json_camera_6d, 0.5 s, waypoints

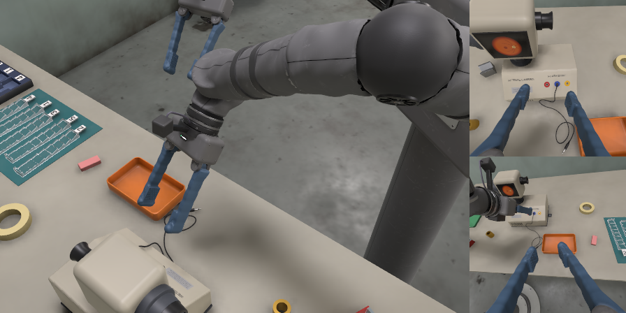R -104 -173 898, -34 94 2, -88 -33 33, 40. L -128 94 781, -43 88 22, -65 -47 60, 70. Camera 781, -1 -70 -71
{"right": {"position": [-0.104, -0.173, 0.898], "rotation": [-0.319, -0.097, -0.943, -0.885, -0.327, 0.333], "gripper": 0.040}, "left": {"position": [-0.128, 0.094, 0.781], "rotation": [-0.626, -0.117, -0.771, -0.651, -0.466, 0.599], "gripper": 0.070}}

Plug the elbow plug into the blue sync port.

{"done": true}
